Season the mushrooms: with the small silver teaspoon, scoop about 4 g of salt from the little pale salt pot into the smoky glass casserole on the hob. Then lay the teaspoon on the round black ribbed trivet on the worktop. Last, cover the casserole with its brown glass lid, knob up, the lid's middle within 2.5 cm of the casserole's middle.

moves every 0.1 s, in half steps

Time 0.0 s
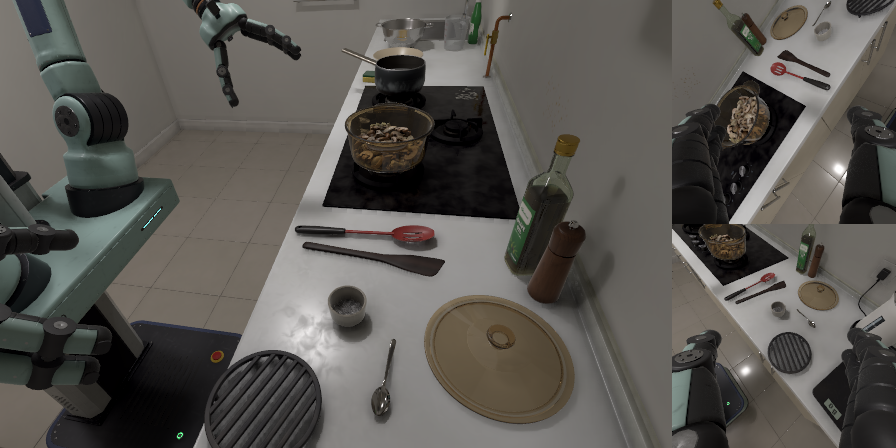C540 R434567306564563543558497419152t500408677i515590678m485590678e315494314 L455572468560568457421540454152t500592677i515409678m485409678e328501502

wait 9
R502502501 L499500502
R510508507498500503500t500504500i500497500m500497500 L497500508500498500500
R520518517495500507500t500507500i500493500m500493500 L494500518500494500500
R537536531495502511500t500509500i500490500m500490500 L489500536500490500500
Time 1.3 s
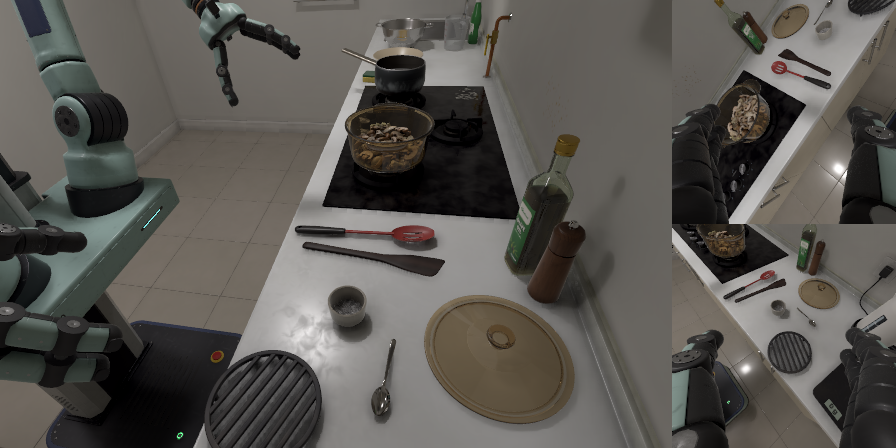C540 R435569307562565543558497419151t500413677i515586679m485586679e316494314 L454572470560568458422540453152t500592677i515409678m485409678e326501502

R553552543491502516500t500510500i500490500m500490500 L482500549500486500500
R563562550490502517500t500509500i500490500m500490500 L481500558500482500500
R568564553487502518500t500507499i500490499m500490499 L480500562500482500500
R567566555490502515500t500506499i500490499m500490499 L479500561500482500500
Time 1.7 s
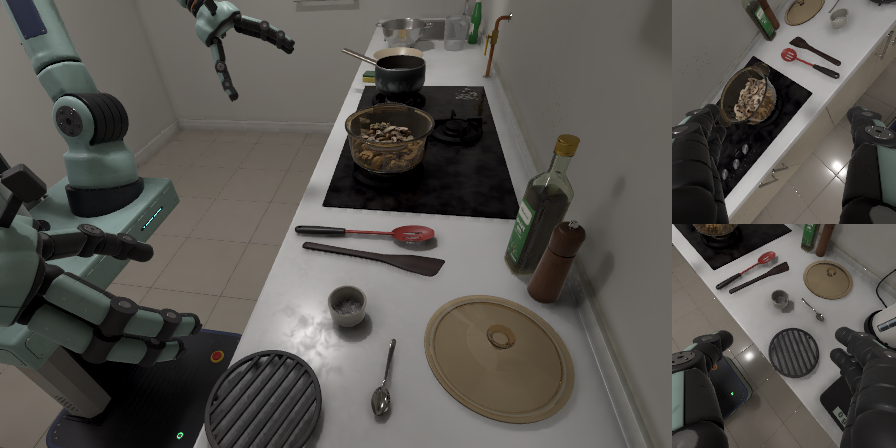C540 R447582317554575537558499418125t500424677i515572678m485572678e330494310 L450572481565567465428541444152t500592677i515409678m485409678e319503500

R568566556492502511500t500506500i500490500m500490500 L479500561502482501500
R568568553494502508500t500507500i500490500m500490500 L479500561502480501500
R568568553495502507500t500508500i500489500m500489500 L479500561502480501500
R567568555497502505500t500508500i500495500m500495500 L479500561500482500500
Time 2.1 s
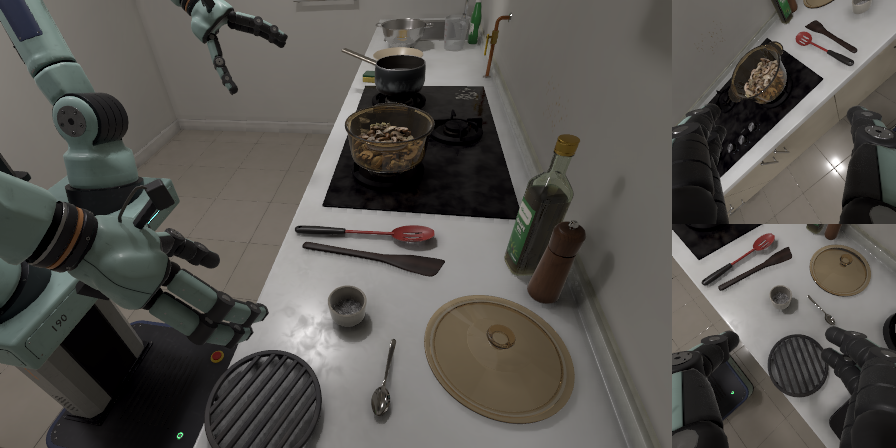C540 R461596328548581534557500418104t500433677i515560678m485560678e350498308 L446572494569567474436541435152t500592677i515409678m485409678e313503496

R567566555495502504500t500508500i500495500m500495500 L480500562500482500500
R568568553495502504500t500509500 L480500559500482500500
R568568553497502505500t500499500i500496500m500496500 L481500555502482501500
R566568552497500505500t500505500i500491500m500491500 L485500541502488501500
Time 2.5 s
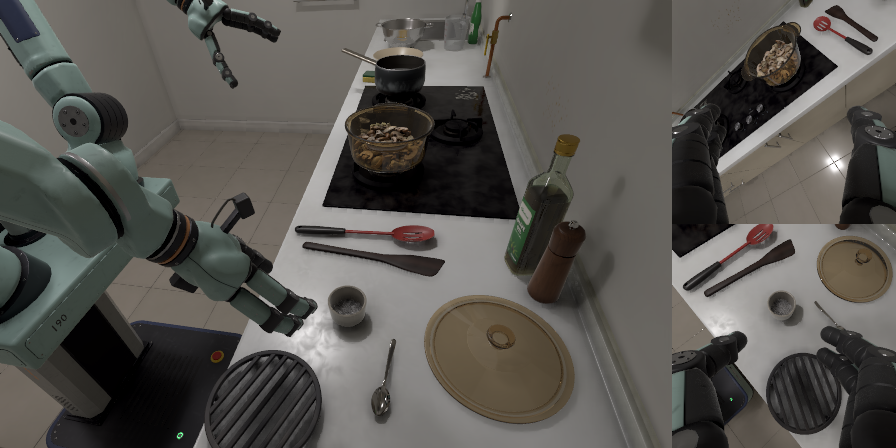C540 R475610340545584531557500418091t500441677i515555678m485555678e370503311 L441572507572567483445541427152t500592677i515409678m485409678e309504492

R566568552497500505500t500499500i500499500m500499500 L493500527500492500500
R564564551495502504500t500504500i500502500m500502500 L497500515
R559560545495502504500
R544544534
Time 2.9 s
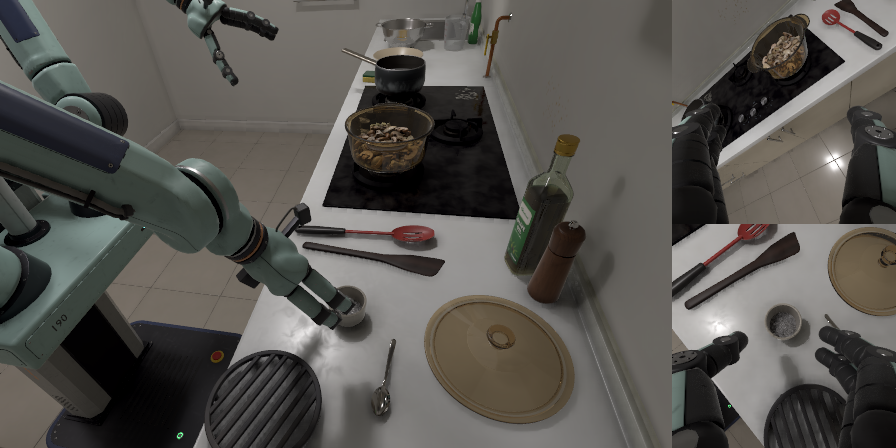C540 R487622349542586529556500417088t500443677i515553678m485553678e389511319 L440572511573567486448541425152t500592677i515409678m485409678e309504492

R529528521
R514512508500502500500
R503504502
hold
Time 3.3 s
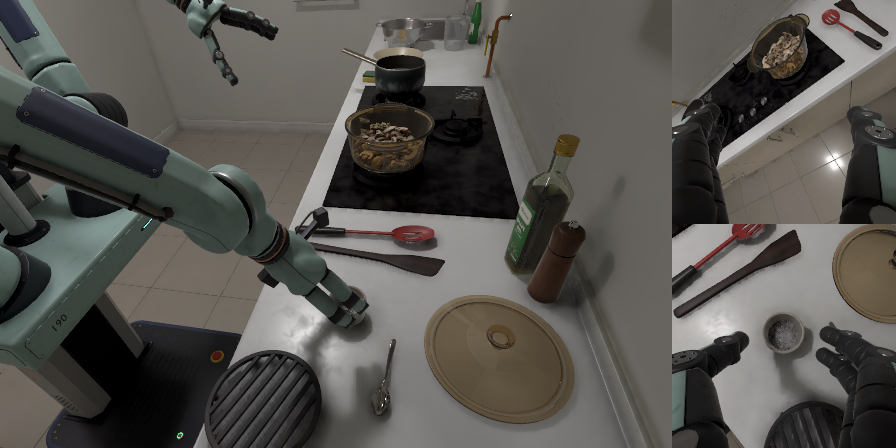C540 R492628353541587528556500417088t500444677i515554678m485554678e393514322 L440572511573567486448541425152t500592677i515409678m485409678e309504492

hold
hold
R503508500
R506518502
R510532507
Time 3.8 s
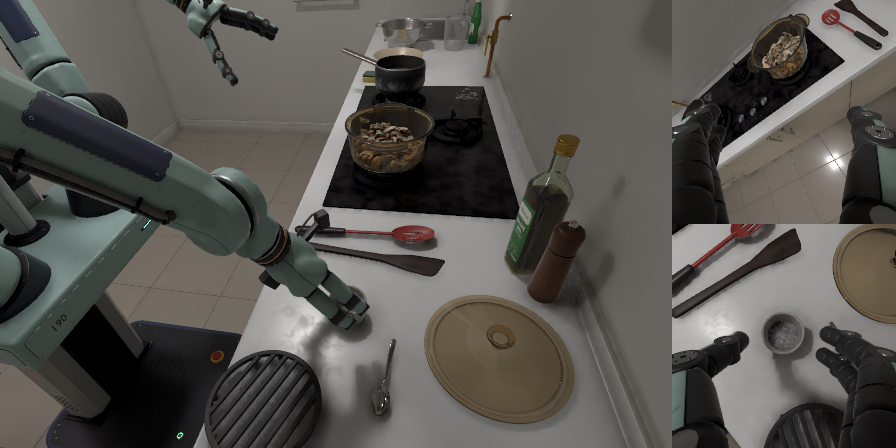C540 R493629353541587528556500417088t500444677i515554678m485554678e395515322 L440572511573567486448541425152t500592677i515409678m485409678e309504492

R513542509
R514548508
R514548508
R510538507
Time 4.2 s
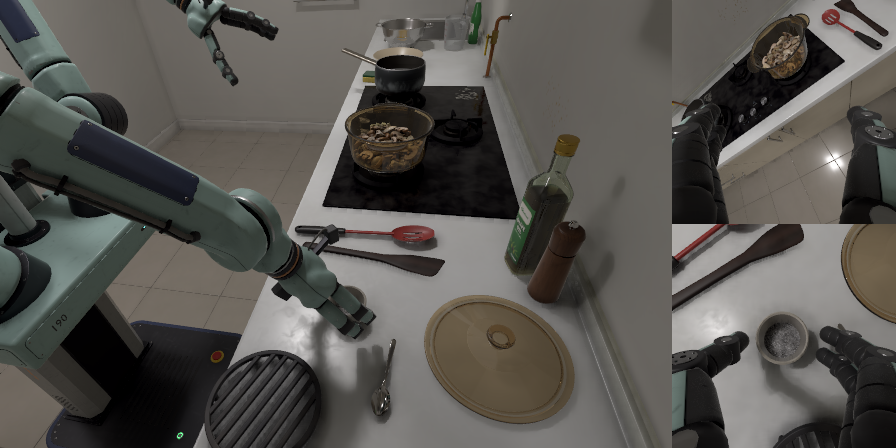C540 R496639355541587528556500417088t500444677i515554678m485554678e401521322 L440572511573567486448541425152t500592677i515409678m485409678e309504492

R508524506
R504510501
R500504500
hold
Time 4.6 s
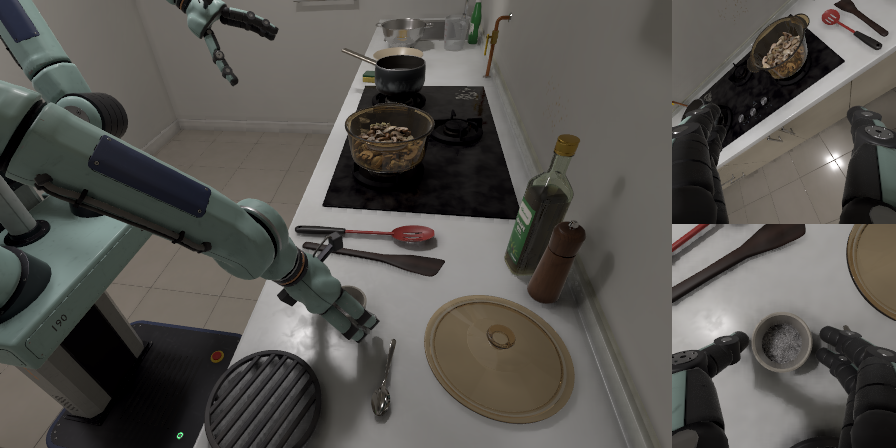C540 R497642356541587528556500417088t500444677i515554678m485554678e403523322 L440572511573567486448541425152t500592677i515409678m485409678e309504492

hold
Rt500501500i500498500m500498500
Rt500505500i500495500m500495500
hold
Rt500505500i500495500m500495500
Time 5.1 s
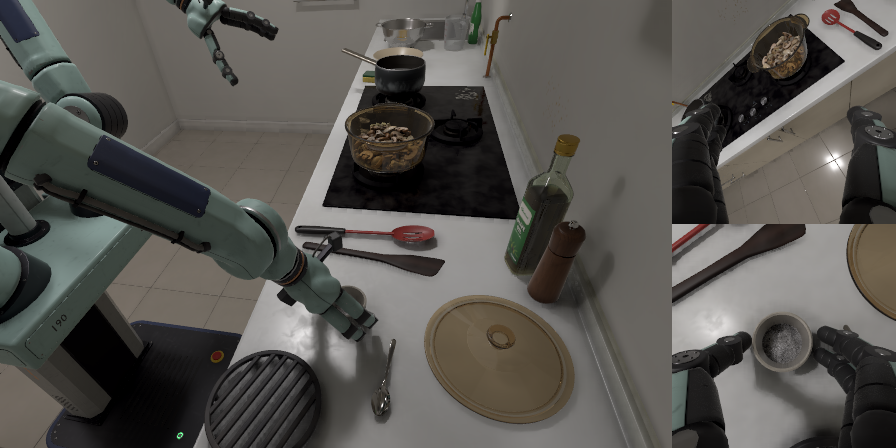C540 R497642356541587528556500417078t500449677i515549678m485549678e403523322 L440572511573567486448541425152t500592677i515409678m485409678e309504492

Rt500505500i500495499m500495499
Rt500505498i500495497m500495497
Rt500505496i500495495m500495495
Rt500505493i500495493m500495493
Rt500499501i500496493m500496493
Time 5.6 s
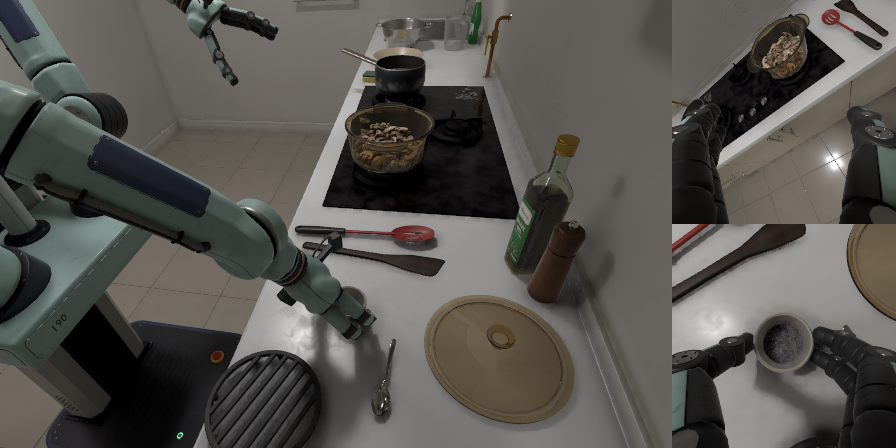C540 R497642356541587528556500417065t500455673i515543673m485542673e403523322 L440572511573567486448541425152t500592677i515409678m485409678e309504492

Ri500501501m500496493
Rm500496492
Rm500496493
Rm500498497
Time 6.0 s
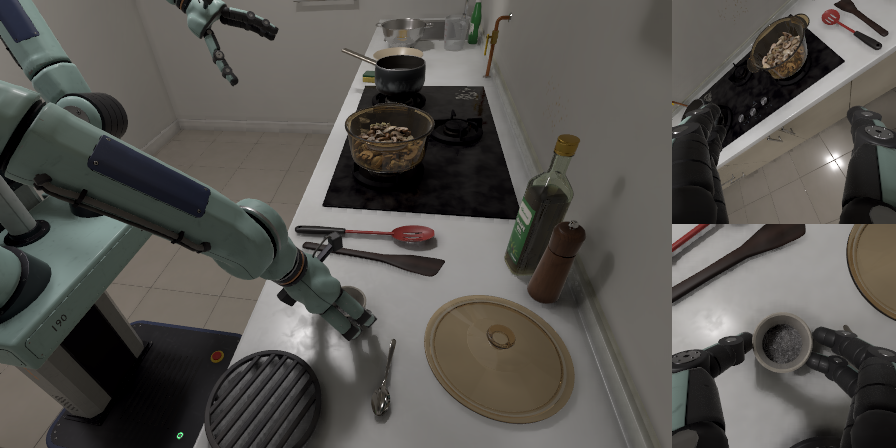C540 R497642356541587528556500417066t500452676i515544674m485537663e403523322 L440572511573567486448541425152t500592677i515409678m485409678e309504492

Rt500504500i500496499m500499502
Rt500508499i500493498m500498502
Rt500511499i500492498m500495501
hold
